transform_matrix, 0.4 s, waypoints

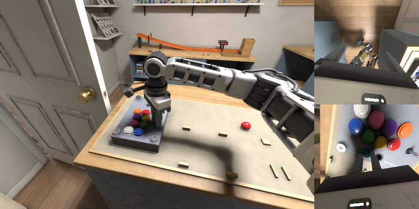R 462 -148 79, 0 0 -100, 99 11 0, 23. L 250 359 195, 0 0 -100, 71 -70 0, 110. Base. Camera 122 -29 415, 76 -27 -59, -34 -94 0
right matrix: -0.109 0.994 0.000 0.462 0.994 0.109 -0.002 -0.148 -0.002 0.000 -1.000 0.079; gripper: 0.023
left matrix: 0.701 0.713 0.003 0.250 0.713 -0.701 0.001 0.359 0.002 0.002 -1.000 0.195; gripper: 0.110
base: 0.000 0.000 0.000

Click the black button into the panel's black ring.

right matrix: -0.109 0.994 0.001 0.398 0.994 0.109 -0.002 -0.290 -0.002 0.001 -1.000 0.098
left matrix: 0.701 0.713 0.003 0.250 0.713 -0.701 0.001 0.359 0.002 0.002 -1.000 0.194
